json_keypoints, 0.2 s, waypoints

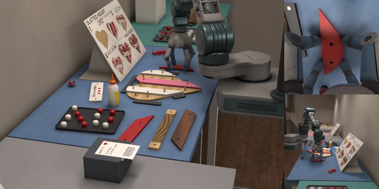R 393 -266 19, 0 0 -100, -72 -70 0, 66, tips 0 -42 157, 42 0 157, 0 42 157, -42 0 157. Base. Camera 2 1707 783, 25 -87 -41, -96 -27 -1
{"arm": {"points": [392.7, -265.6, 138.7, 423.3, -235.6, 18.7, 361.9, -295.4, 18.7], "thumb": [0.0, -42.3, 157.2], "index": [42.4, 0.0, 157.1], "middle": [0.0, 42.3, 157.2], "ring": [-42.1, 0.0, 157.1]}, "base": [0.0, 0.0, 0.000]}

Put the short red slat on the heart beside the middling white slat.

{"arm": {"points": [392.8, -265.6, 139.2, 416.7, -242.0, 19.2, 368.6, -288.8, 19.2], "thumb": [0.0, -32.6, 154.3], "index": [27.6, 0.0, 152.7], "middle": [0.0, 26.8, 152.8], "ring": [-27.5, 0.0, 152.7]}, "base": [-0.2, 0.0, 0.000]}
